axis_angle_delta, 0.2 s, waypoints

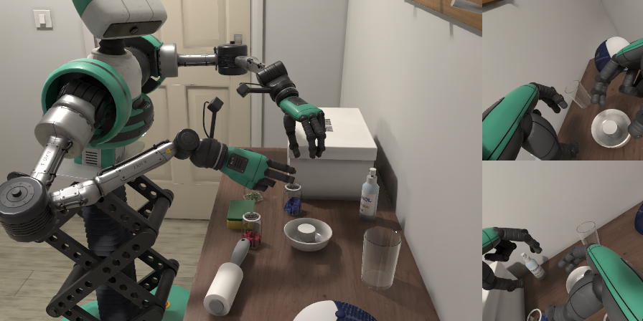R 486 -239 175, 56 66 -49, 76 -65 -1, 64, tips 15 7 125, 24 86 125, 6 86 125, -10 40 66, -21 40 59. L 552 -196 200, 20 -30 -93, -55 75 -36, 56, tips 15 -12 124, 24 -82 125, 7 -83 125, -10 -40 66, -21 -39 60. Camera 487 -1212 639, -8 91 -41, 100 8 -1

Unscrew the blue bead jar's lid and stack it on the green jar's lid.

right position: -0.4 -2.2 2.2; rotation: 0.34 -0.92 0.22 2.1; gripper: 6.4; thumb: 0.0 0.0 0.0; index: 0.0 0.0 0.0; middle: 0.0 0.0 0.0; ring: 0.0 0.0 0.0; little: 0.0 0.0 0.0
left position: -2.3 1.4 1.1; rotation: -0.12 -0.89 -0.43 1.5; thumb: 0.0 0.0 0.0; index: 0.0 0.0 0.0; middle: 0.0 0.0 0.0; ring: 0.0 0.0 0.0; little: 0.1 0.0 -0.1
